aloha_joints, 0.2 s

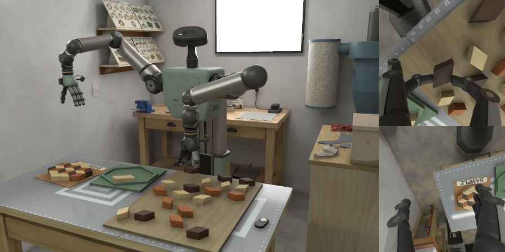R joints -10 137 2 93 -74 45 15, 445 -532 1274, 0 0 -100, 0 100 0, 126, tips 0 -75 145, 23 74 147, 0 74 147, -23 74 147. L joints 113 49 -120 132 -71 2 50, 398 226 1033, 1 0 -100, 50 87 1, 29, tips 0 25 129, 23 -88 141, 0 -22 131, -23 -90 139. Torso joints 837. Base. Camera 1565 1071 1570, -79 -57 -23, -58 81 -2
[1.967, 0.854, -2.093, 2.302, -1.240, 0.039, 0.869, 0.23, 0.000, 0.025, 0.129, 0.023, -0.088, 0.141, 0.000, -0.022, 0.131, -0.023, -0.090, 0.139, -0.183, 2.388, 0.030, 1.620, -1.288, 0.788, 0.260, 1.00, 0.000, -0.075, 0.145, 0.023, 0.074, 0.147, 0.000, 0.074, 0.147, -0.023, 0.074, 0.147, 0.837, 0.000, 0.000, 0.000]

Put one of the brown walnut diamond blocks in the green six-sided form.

[1.995, 0.753, -2.079, 2.258, -1.219, 0.097, 0.787, 0.12, 0.000, 0.022, 0.128, 0.023, -0.092, 0.137, 0.000, -0.018, 0.129, -0.023, -0.092, 0.138, -0.186, 2.392, 0.030, 1.612, -1.288, 0.793, 0.255, 1.00, 0.000, -0.075, 0.145, 0.023, 0.074, 0.147, 0.000, 0.074, 0.147, -0.023, 0.074, 0.147, 0.835, 0.000, 0.000, 0.000]
